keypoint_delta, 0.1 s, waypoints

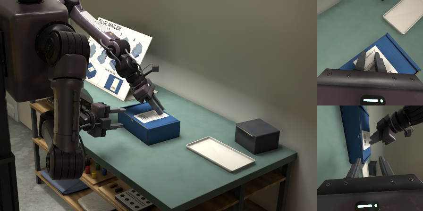R -113 786 1687, 73 21 65, 16 -98 14, 46. L 28 818 1835, 62 78 -9, -15 0 -99, 22. Base. Camera 901, 1 40 92, 100 -3 0

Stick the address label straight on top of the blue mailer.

R501500500 L500506500498502500497503501 B500500500
